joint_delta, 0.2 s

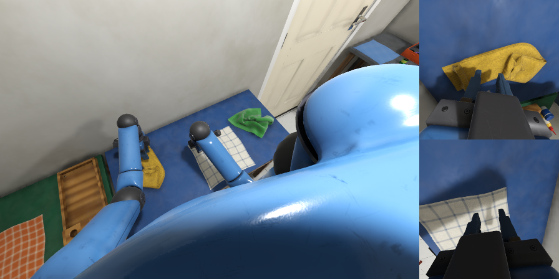R joints -12 -7 120 -3 -102 -79, 420 -153 881, 20 0 -98, 98 0 20, 40. L joints -15 27 69 -1 -109 -93, 532 95 842, -21 8 -97, -93 30 22, 34. Torso joints 706. Base. Camera 86 -32 1613, 41 -23 -88, -50 -87 0

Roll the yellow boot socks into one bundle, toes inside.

L517516479507542566500 B500500500
